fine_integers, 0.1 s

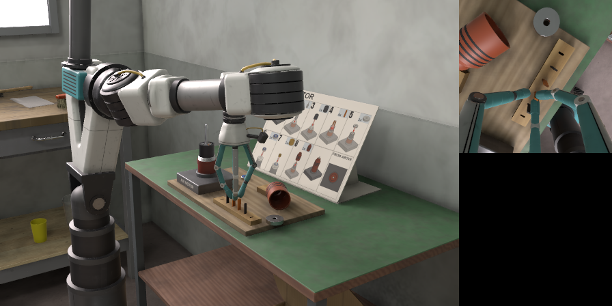R 325 -226 880, 0 0 -100, -100 1 0, 8, tips 0 -17 199, 7 3 200, -7 3 200. Camera -433 -1378 1424, 52 80 -30, 84 -54 0
32498,-22578,88005,22103,-22316,21,837,0,-1661,19942,678,318,19973,-693,323,19972

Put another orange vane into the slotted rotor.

32494,-22574,88005,22102,-22315,21,0,0,-1684,19948,78,218,19873,-93,223,19872
